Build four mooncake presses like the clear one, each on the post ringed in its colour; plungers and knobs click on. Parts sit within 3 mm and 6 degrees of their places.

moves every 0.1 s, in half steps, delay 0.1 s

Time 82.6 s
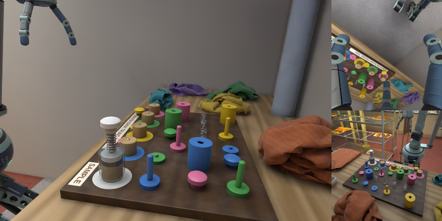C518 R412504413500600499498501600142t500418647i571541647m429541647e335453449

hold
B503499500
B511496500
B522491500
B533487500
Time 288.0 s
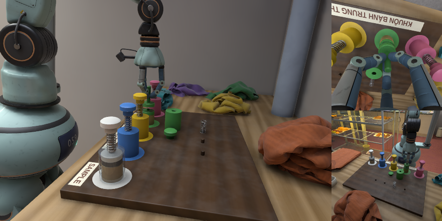C518 R487543426500600500548500588005t500491646i510506646m491505646e427419421

hold
R500506500
R500512500
R500514500
R500514500
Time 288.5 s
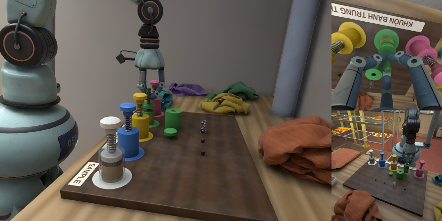C518 R487545426500600500548500588005t500491646i510506646m491505646e428419421

R500512500t500525483i467482470m534482469
R500510500
R500512500
R500516500
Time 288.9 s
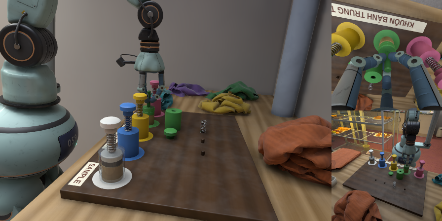C518 R487547426500600500548500588005t500491646i510506646m491505646e430420422

R500522500
R500528500t500526482i468482472m532481471
R500532500
R500532500
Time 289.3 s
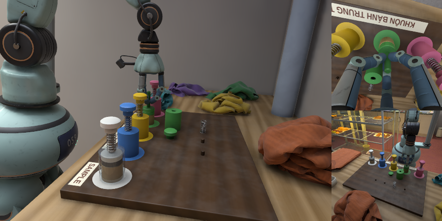C518 R487548426501600500548499588005t500491645i510506645m491505645e431420422

R500532500
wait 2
R500514500t500514492i482490489m518489488
R500500500t500499500i499500500m501500500
R500500500t500498500i501501500m499501500
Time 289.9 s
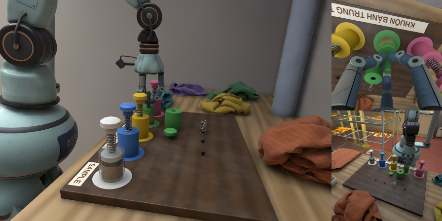C518 R487548426501600500548499588005t500491645i510506645m491505645e431420422

Rt500497500i503502500m497502500
R500502500t500488500i510506500m490506500
Rt500485501i512507501m488507501
Rt500490501i507504501m491505501
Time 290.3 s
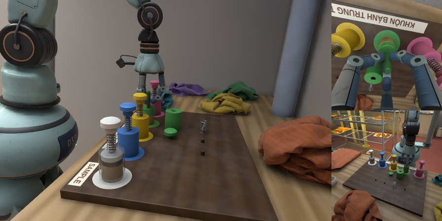C518 R487548426500600500548500588015t500485645i515508645m487508645e430420422

hold
hold
hold
R500498503
R500492503
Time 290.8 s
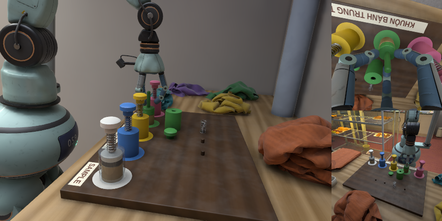C518 R487548426500600500548500588034t500475647i522512646m478513646e430420422

R500480500
R500468500i500500501
R502458501
R506450499t500493500i506503500m494503500
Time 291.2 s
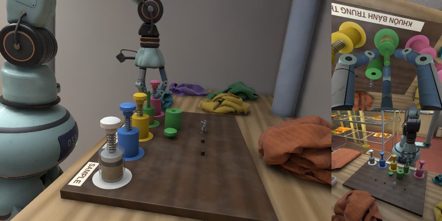C518 R487543427500600500548500588034t500475647i522512647m478513646e427419421

R520450491t500487500i511507500m488506500
R536458481t500488500
R560474471m493504500
R574494467
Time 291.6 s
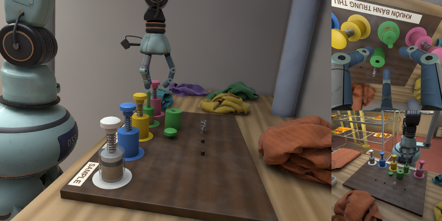C518 R493533424500600500548499588057t500463647i531518647m468518646e423418421

R571522467
R556544473i501500500
R535556482
R518558491
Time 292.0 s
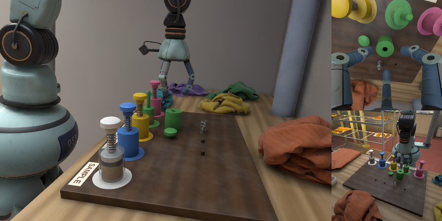C518 R507538417500600501548500588061t500462647i533519647m467519646e437423420

R505546497
R500532500
R499516502
hold
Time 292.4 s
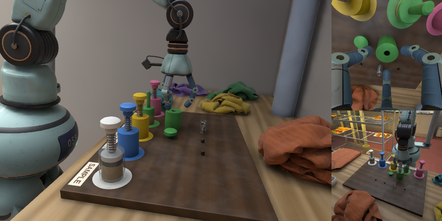C518 R508547417500600500548500588061t500462647i533519647m467519646e444426419

hold
R498506499
R498516499
R500524500
R500528500t500505500i495497500m504498500
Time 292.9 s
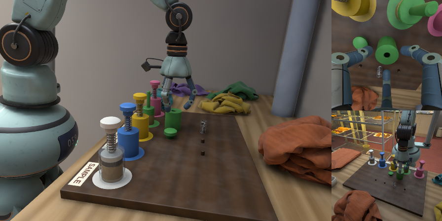C518 R508549417500600500548500588061t500462647i533519647m467519646e445427419

R500524500
R500514500t500505500m504498500
R499506502t500505500i495497500m504498500
Rt500505500i495497500m504498500
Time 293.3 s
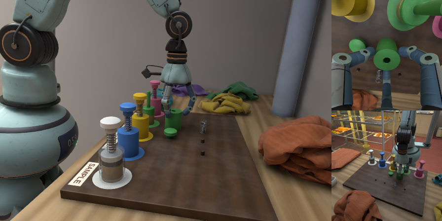C518 R508554417500600500548500588052t500466647i529517647m470517646e448429419

Rt500499500i499500500m501500500
Rt500504499i495497498m505497499
Rt500508497i489493495m511494496
Rt500512496i485491494m514492495
R500498500m514492495
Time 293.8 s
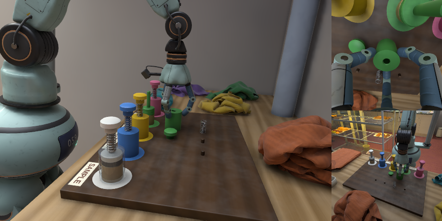C518 R508554417500600500548500588048t500469647i527516647m472516646e448429419

R500482500
R500462500
R496436502
R490414502
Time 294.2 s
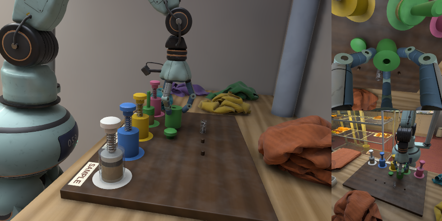C518 R508550417500600500548500588046t500469646i527515646m472516646e446427419

R481404508
R469406516
R450418523
R433436531
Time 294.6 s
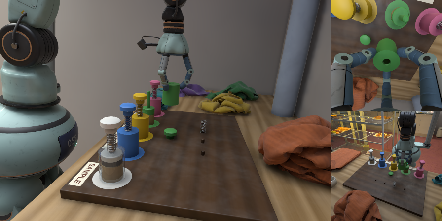C518 R504531419501600500548500588046t500469646i527515646m472516646e431420420

R429464533
R437490529
R458510520500500503500
R480520509
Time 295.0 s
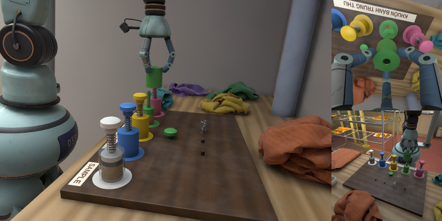C518 R490522425501600500548500588046t500469646i527515646m472516646e414416420

R495514503
hold
hold
R500500500
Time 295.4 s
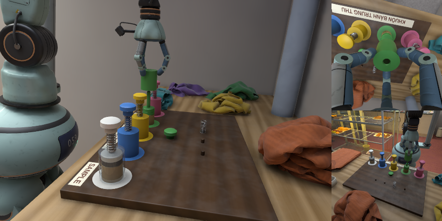C518 R487524427500600500548500588046t500469646i527515646m472516646e414416420

R500502500
R500512500
R500524500
R500540500
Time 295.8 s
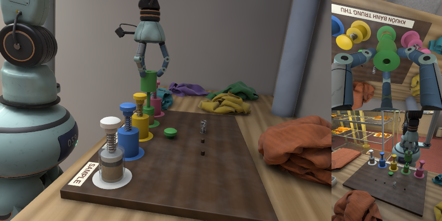C518 R487526427500600500548500588046t500469646i527515646m472516646e415416420

R500552500
R500550500
R500542500
R500530500
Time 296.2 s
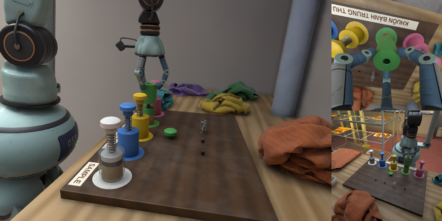C518 R487536427499600500548500588046t500469646i527515646m472516646e421418421

R500522500
R498518499
R498518499
R500522500
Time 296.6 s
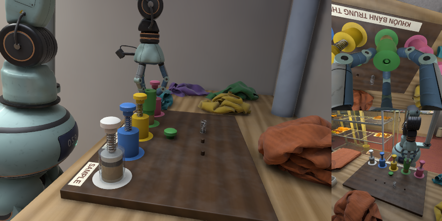C518 R487541426500600500548500588046t500469646i527515646m472516646e425419421

R500528500
R500538500
R500542500
R500538500
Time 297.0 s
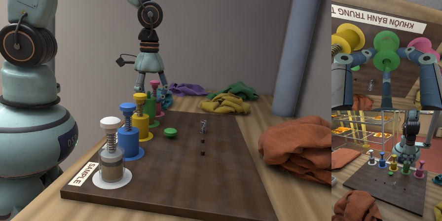C518 R487549426500600500548500588046t500469646i527515646m472516646e430420422

R500530500
R500520500
R500510500
hold
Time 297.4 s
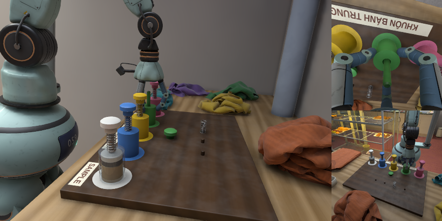C518 R487554426500600500548500588046t500469646i527515646m472516646e436422422

hold
Rt500505499i493496498m507496498
Rt500499500i499500500m501500500
Rt500498500i502501500m498501500
Rt500496500i503502500m497502500
Rt500493500i507504500m494504500
Rt500493500m494504500
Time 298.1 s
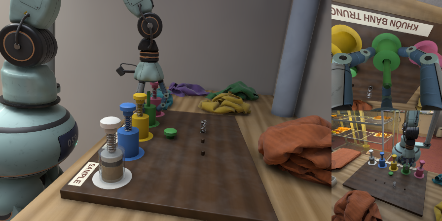C518 R487554426500600500548500588053t500466646i529517646m470517646e436422422

Rt500496500m497502500
hold
hold
R503496500
R503486500
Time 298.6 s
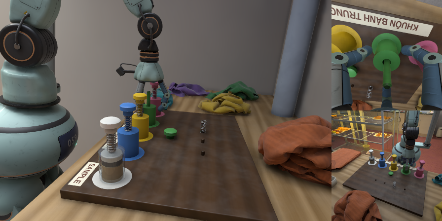C518 R487554426500600500548500588064t500460646i535520647m466520646e436422422

R501472498
R503452500
R506430499
R514424496t500512500i490494500m510494500
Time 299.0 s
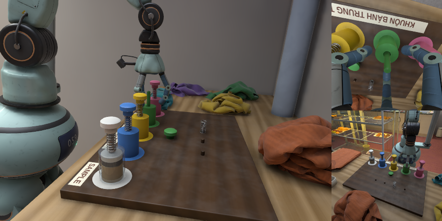C518 R488546426500600500548500588064t500460646i535520647m466520646e431420422

R526430490
R545452486t500512500i489494500m510494500
R566480479t500501500i498499500m501499500
R581498474t500504499i494497498m505497498
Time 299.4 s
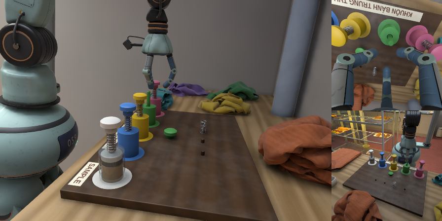C518 R495533424500600500548500588040t500473647i525514647m475514646e425419421

R591506468t500505500i496498500m504498500
R591514468t500504500
R591522468t500502501i498499501
R588532471t500502499i497498499m503499499
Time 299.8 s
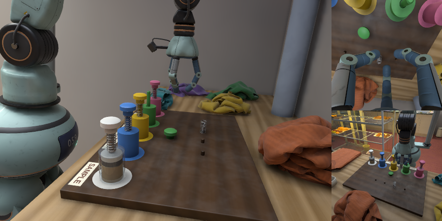C518 R514535417499600500548500588032t500477646i521512647m479512646e440424420

R583544472t500507498i491495497m508495497
R565554478t500501500i499500500m501499500
R540560486t500498501i502501501
R519554492m497502502
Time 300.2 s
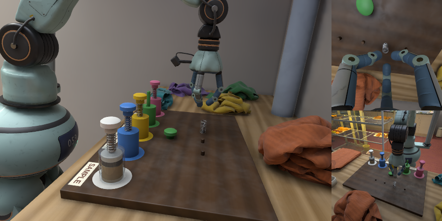C518 R530545412499600500548500588023t500480646i516510645m483510645e457434417

R507538498
R500524500
R500510500
hold
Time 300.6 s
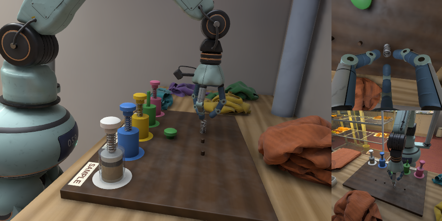C518 R532553411499600500548500588029t500477647i519511646m481511647e462439417

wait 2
R499508502
R499516502
R499524502
R500528500t500505500i496498500m504497500
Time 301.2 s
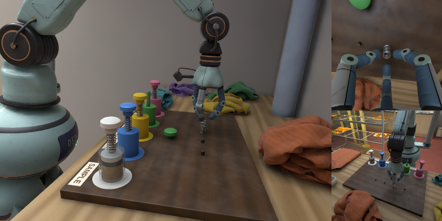C518 R532554411500600500548500588029t500477647i519511646m481511647e463440417

R500524500
R500516500t500505500i496497500m505497500
R500508500t500505500i496497500m505497500
Rt500505500i496497500m505498500
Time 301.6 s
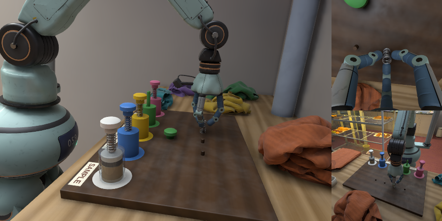C518 R532559411500600500548500588021t500482647i516509647m484509647e465442417

R500500500t500505500i495498500m505497500
Rt500502499i496498498m504498498
Rt500505497i492496495m508495495
Rt500508495i489493493m512493492
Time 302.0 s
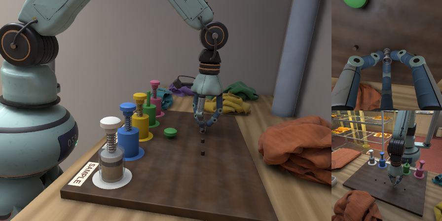C518 R532559411500600500548500588015t500485647i514508648m487508648e465442416

R500498500
R500482500m511494494
R497462500
R493436502
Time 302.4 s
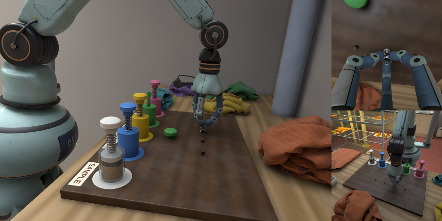C518 R532558411500600500548500588014t500485646i514507646m488507646e465441417

R486416504
R471408510
R453412516
R437424520
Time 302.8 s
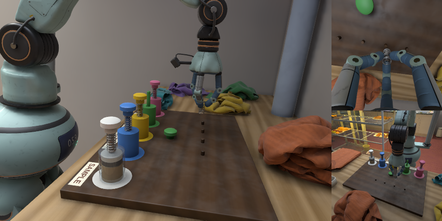C518 R528541412500600500548500588014t500485646i514507646m488507646e455433418

R424438526
R413454530
R407468532
R404480532
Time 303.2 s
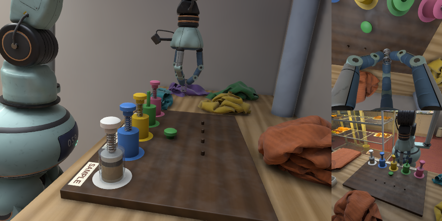C518 R512528418500600500548500588014t500485646i514507646m488507646e437423420

R405490531
R419502526
R435510522
R463520514
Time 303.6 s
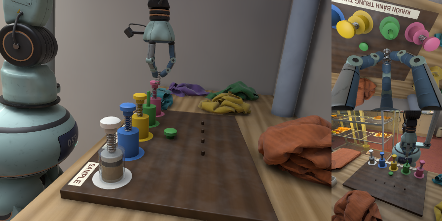C518 R492525424501600500548500588014t500485646i514507646m488507646e419417421

R485524506
R496518502
R500506500
hold
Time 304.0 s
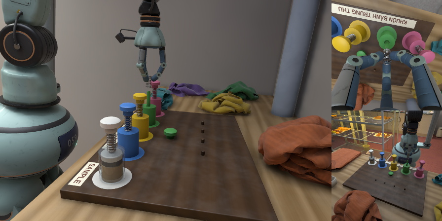C518 R487530426500600500548500588014t500485646i514507646m488507646e417417421

hold
R502506501
R500512503
R499516502
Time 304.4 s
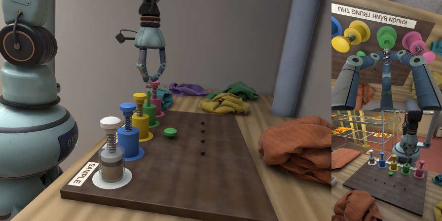C518 R487530426500600500548500588014t500485646i514507646m488507646e418417421

R500518500
R500526500
R500532500
R500536500
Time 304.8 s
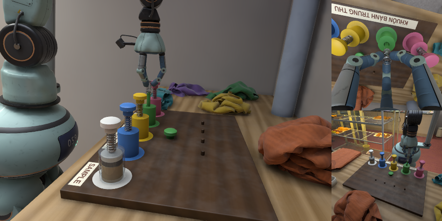C518 R487534426500600500548500588014t500485646i514507646m488507646e420417421

R500536500
R500530500
R498526499
R500518500
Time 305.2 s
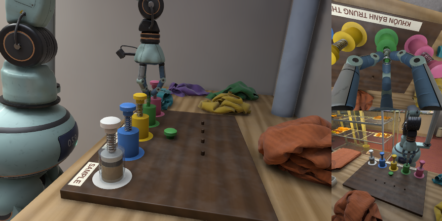C518 R487542427500600500548500588014t500485646i514507646m488507646e426419421

R500510500
hold
hold
hold
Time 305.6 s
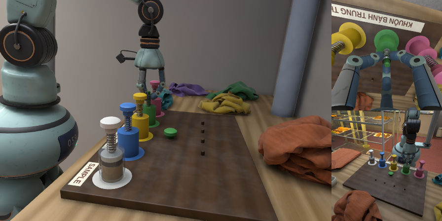C518 R487544426500600500548500588014t500485646i514507646m488507646e428419422

Rt500504498i495497497m505497497
Rt500500501i499500500m501500500
Rt500498500i502501500m498501500
Rt500496500i504502500m497502500
Rt500492499i507504499m493504499
